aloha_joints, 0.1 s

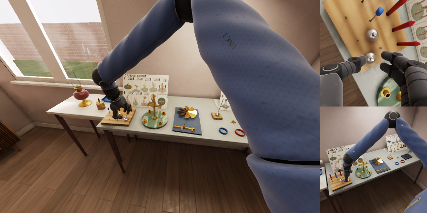R joints 127 -5 -127 100 -51 10 -128, 781 177 888, 36 -2 -93, 72 -63 29, 31, tips 0 -27 176, 15 26 178, -15 26 178. Torso joints 542. Base. Head -7 34. Camera 144 -12 1375, 82 -10 -57, -12 -99 0
[2.216, -0.093, -2.225, 1.737, -0.883, 0.166, -2.238, 0.20, 0.000, -0.027, 0.176, 0.015, 0.026, 0.178, -0.015, 0.026, 0.178, 0.542, 0.000, 0.000, 0.000, -0.125, 0.600]

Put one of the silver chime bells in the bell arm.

[2.197, -0.099, -2.234, 1.730, -0.877, 0.148, -2.239, 0.20, 0.000, -0.028, 0.177, 0.015, 0.026, 0.178, -0.015, 0.026, 0.178, 0.542, 0.000, 0.000, 0.000, -0.124, 0.600]
